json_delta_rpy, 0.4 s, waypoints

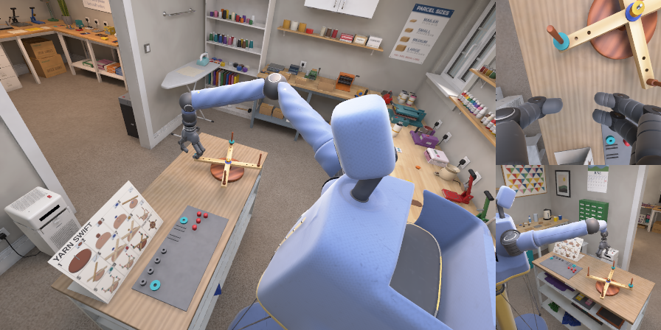R 924 -230 218, 0 -1 -100, -99 -15 0, 48, tips 0 -36 159, 15 34 160, -15 34 160. Base. Camera 89 475 1093, 40 -65 -65, -78 -61 13

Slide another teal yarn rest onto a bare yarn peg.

{"arm": {"position": {"x": -84.6, "y": 123.3, "z": -29.0}, "rotation": {"roll": 0.3, "pitch": 0.3, "yaw": 13.8}, "thumb": {"thumb_x": 0.0, "thumb_y": 0.8, "thumb_z": 0.1}, "index": {"index_x": 0.0, "index_y": 0.4, "index_z": -0.1}, "middle": {"middle_x": 0.0, "middle_y": 0.1, "middle_z": -0.1}}}
